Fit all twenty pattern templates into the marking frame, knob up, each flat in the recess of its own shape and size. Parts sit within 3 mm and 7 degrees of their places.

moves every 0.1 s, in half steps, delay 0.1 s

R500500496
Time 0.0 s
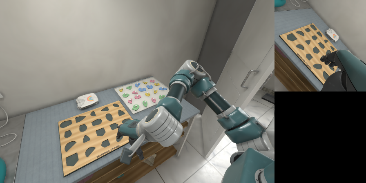C537 R497609311500600501428500569096t515488623i521606624m504606625r487607622l472604602e558563364

Rm500498500
Ri498500500m500481499r500489501l500498501
Ri496500500m500456485r500458494l502476507
Ri495500500m502445462r502437467l506446496
Rm502460456r503450448l507439468
Ri498500500l505462455
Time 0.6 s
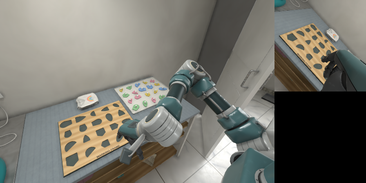C537 R497609311500600501428500569073t515488623i516605624m505547590r489543590l477549597e558563364

Rl501489465
Rm500499494l500500486
Ri500499500m500500495r500501495l500501494
R500498498t500506501i500494501
R500496498t500511501i500489501e508486497
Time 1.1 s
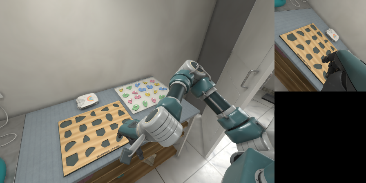C537 R497609311500600501428500569066t515491624i516601625m506544574r490540567l478539560e558563364

R502494498t500512501i500486501e508484497
R502496496t500513500i500486500e504490498
Rt500512500i500487500
Rt500513500i500487500
Rt500513500i500488500
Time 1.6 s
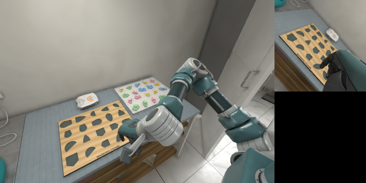C537 R497609311500600501428500569035t515511624i516579625m506544574r490540566l478539560e559561364

Rt500511500i500488500
Rt500509500i500495500
R501498494t500508500i500496500
Rt500503499i500494499r500500499l500500499
Rt501516496i502479495m500500498r500500497l501501498
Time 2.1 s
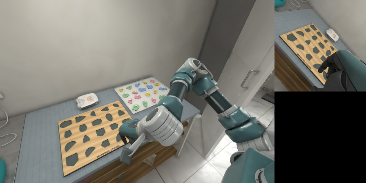C537 R497608311500600501428500569016t515524624i516567625m506543574r490540566l478539559e559561364

Rt499500500i499500500m501500500r500499500l501500500
Rt501513497i501491497m500500499r500500499l500500499
Rt499494502i498510502m500500501r500500501l500500501 B500499501
Rm500500501 B503496507
B508490519
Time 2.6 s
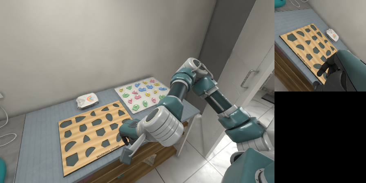C537 R497608311500600501428500569011t515528624i515565625m506543574r490540565l479539559e558561364

B515484533
R498502502 B521477546
B526472557
Rt501500500 B530467566
B534464573
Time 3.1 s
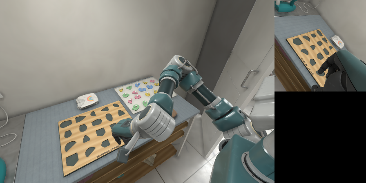C537 R488608311500600501416500554016t515525624i515568625m506543574r490540566l479539560e541561374

B536462578
B538461581
B538461581
B537462579
B534465575
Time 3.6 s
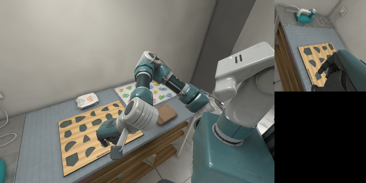C537 R477608310500600501405500530016t515525624i515568625m506543574r490540566l479539560e509561384

B531468568
B527471559
B522476549
B516482537
B510488524
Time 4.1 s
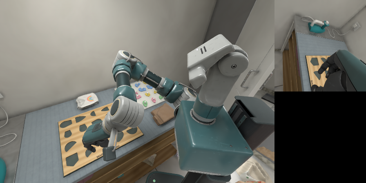C537 R468608306500600501400500510016t515525624i515568625m506543574r490540566l479539560e485561385

B504494511
hold
hold
hold
hold
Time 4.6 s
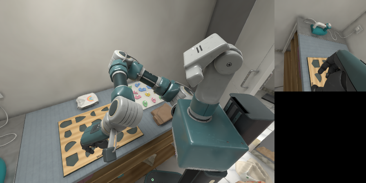C537 R469608305500600501400500509016t515525624i515568625m506543574r490540566l479539560e483561385

hold
hold
hold
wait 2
R503502494498498498500
R503502490496498496500
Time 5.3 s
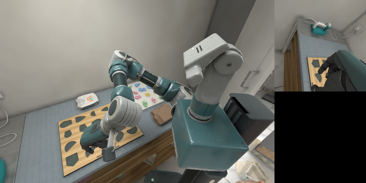C537 R469609305500600500400500508016t515525624i515568625m506543574r490540566l479539560e483561385

R505504487491496495500
R506506483487496493500
R508506479485494491500
R508506475483494490500e489534509
R507506471479492488500e487542513
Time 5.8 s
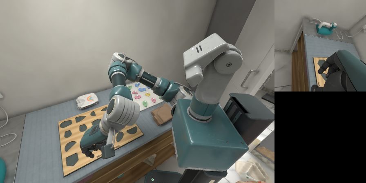C537 R470610301507599489400508504016t515525624i515568625m506543574r490540566l479539560e482566387

R507504467475492486500e487548515
R509502467470492485500e490550517
R511500465468492485500e490556519
R509496465464490483500e492562523
R507492465462492483500e494566521
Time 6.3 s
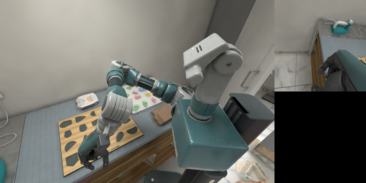C537 R472610292522591465402521492016t515525624i515568625m506543574r490540566l479539560e479579391

R503486468460494482500e496570522
R501482470456494482500e500574522
R497476472452494482500e502580524
R492472479450498481500e508584525
R483468488448500481500e515584529
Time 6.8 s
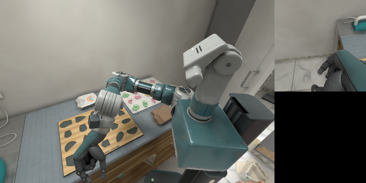C537 R472604283537566435407530477016t515525624i515568625m506543574r490540566l479539560e479598397

R476466496446502483500e521590530
R469462507444506483500e527594526
R461462518444510483500e532596525
R453464533442514485500e541594526
R444468545443518487500e549594530
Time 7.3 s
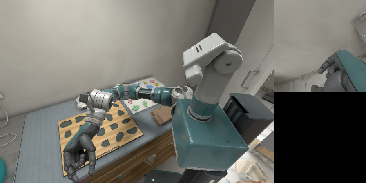C537 R463592285540522411410529467016t515525624i515568625m506543574r490540566l479539560e486621403

R438474562443520487500e555590527
R433482577445524489500e563588526
R430492593445530491500e571584527
R432500609447534493500e579580527
R435512623449536493500e585574526
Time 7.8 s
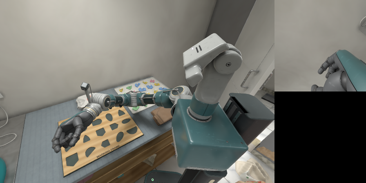C537 R447586304521477405406523474016t515525624i515568625m506543574r490540566l479539560e503642411

R441522636453540494500e591566524
R448534648457544496500
R459542657462548500500
R471552663464550501500
R486558670468552501500
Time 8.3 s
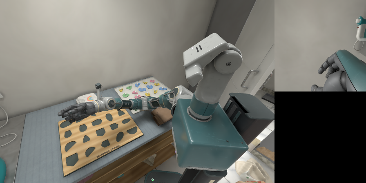C537 R431593346483440422402521505016t515525624i515568625m506543574r490540566l479539560e527656417

R501562679472554503500
R516564689474556502500e606504534
R527566718468560501500e604488540
R535558744456562498500e594476537
R539548766436560500500e574462539
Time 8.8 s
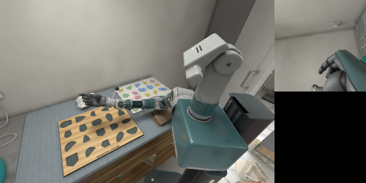C537 R432607394455424453413526542016t515525624i515568625m506543574r490540566l479539560e554655426

R543538767416550504500e550460537
R546532751405540513500e529464531
R552530728400532522500e516468525
R560530707399528532500e508472519
R566534687399526542500e506474518
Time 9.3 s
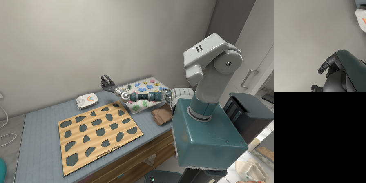C537 R444617461457416534426554540016t515525624i515568625m506543574r490540566l479539560e563646434

R572540668400528550500e502476516
R574544648405528555500e500476516
R576548627409530559500e499478514
R574550607413532560500e499478514
R573550588419534562500e499478514
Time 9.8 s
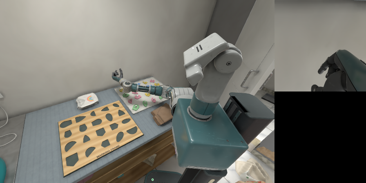C537 R464630503502463593410540518016t515525624i515568625m506543574r490540566l479539560e564640437

R567548570426536563500e499478514
R561546554432538563500e499480512
R556542539435538560500e499480510
R549536526439538558500e499480510
R542530516443538556500e499480510
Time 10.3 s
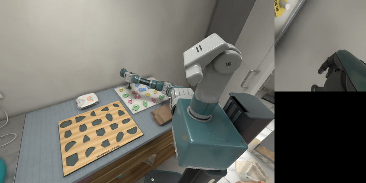C537 R480645518533535588406504534016t515525624i515568625m506543574r490540566l479539560e564635440

R533526507449538551500e499480510
R526522502452538547500e499482508
R520516496454536545500e499482508
R515508493458534542500e499482508
R513504489461532538500e501484506
